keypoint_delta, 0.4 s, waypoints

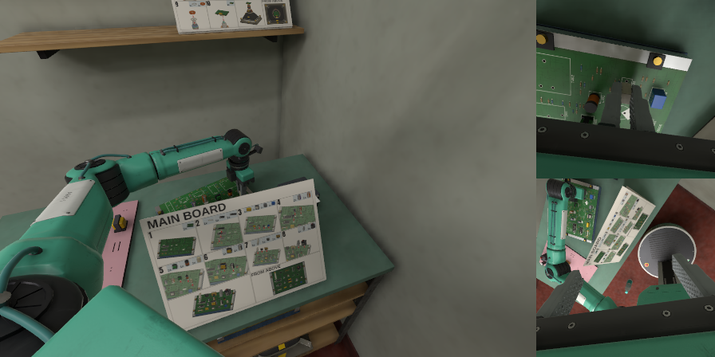R 118 -56 308, -13 98 15, 86 19 -48, 110. L -97 597 629, 0 100 0, 59 0 -81, 11. Base. Camera 1442, 0 65 76, 100 0 0

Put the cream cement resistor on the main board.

R500500500 L500509500494499508507499491
